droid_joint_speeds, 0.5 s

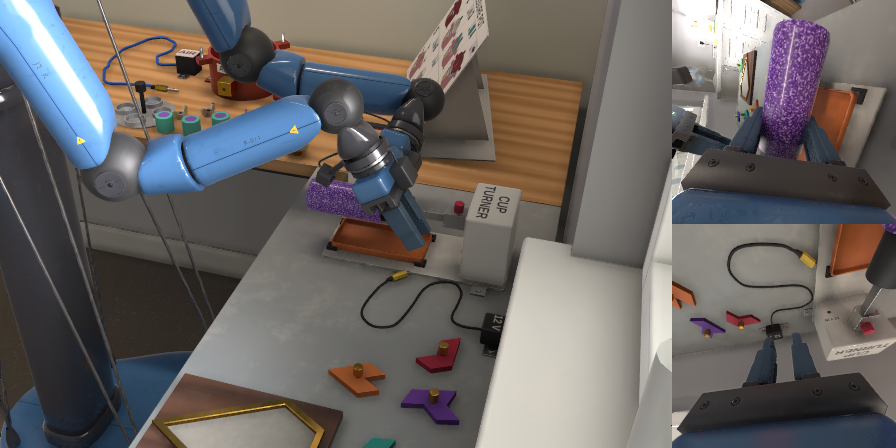R joints -21 14 98 -11 -81 21, 601 -57 133, 54 0 -84, 1 100 1, 24. L joints 6 18 69 58 -104 -7, 493 75 80, -19 -85 -49, 1 50 -87, 55. Torso joints 736. Base. Camera 788 -1021 820, -25 79 -57, 95 30 0

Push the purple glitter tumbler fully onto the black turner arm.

[0.00, 0.00, -0.01, 0.00, 0.00, 0.00, 0.74, -0.02, 0.33, -0.53, -0.03, 0.12, -0.16, 0.52, 0.000, 0.000, 0.000, 0.000]
